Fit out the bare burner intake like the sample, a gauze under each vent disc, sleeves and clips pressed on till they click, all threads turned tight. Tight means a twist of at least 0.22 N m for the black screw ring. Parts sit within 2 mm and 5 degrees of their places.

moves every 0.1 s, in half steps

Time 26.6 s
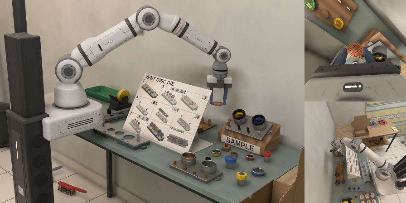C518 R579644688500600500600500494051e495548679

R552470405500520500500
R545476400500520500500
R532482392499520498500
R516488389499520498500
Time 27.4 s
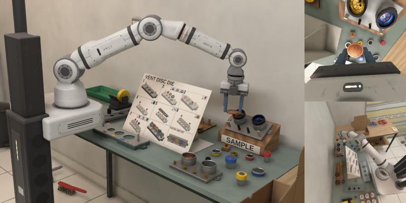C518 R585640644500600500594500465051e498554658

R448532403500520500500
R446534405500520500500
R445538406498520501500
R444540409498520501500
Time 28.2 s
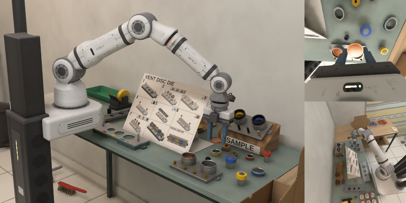C518 R563658606500600501579500439051e490551637

R457568434498518501500
R467570449500516500500
R482558471499512498500
R491542489
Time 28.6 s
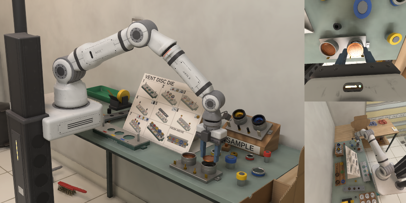C518 R556671595500600500572500430051e490557629

R500520500
hold
hold
hold
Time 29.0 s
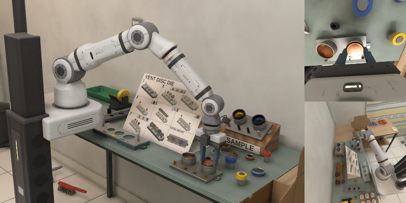C518 R556674595500600500571500430051e491559629

R498500501
hold
hold
R500498500501502502510
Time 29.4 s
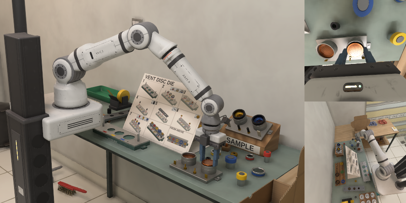C518 R556674595500600500571500430051e491558629

R500498500501502502508
R500500500500500500500
hold
hold
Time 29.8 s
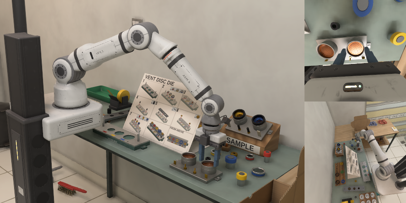C518 R556674595500600500571500430059e491559629

hold
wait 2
R503480503500496500500
R509460511500492500500
R521440532500488500500
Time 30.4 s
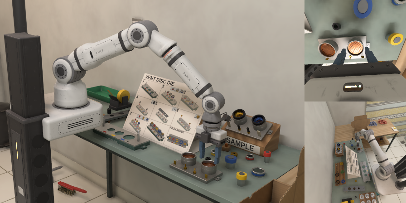C518 R557670596500600500573500431059e490556630

R534434552500482500500
R545434569500478500500
R551442580500478500500
R555450584500478500500
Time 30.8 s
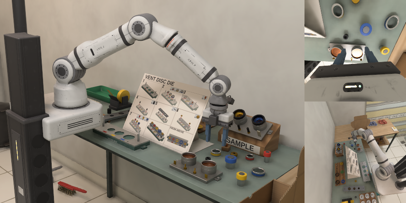C518 R565657609500600500582500442059e491551639

R557456587500478500500
R557460587500478500500
R559462589501478502500
R557464590503478500500
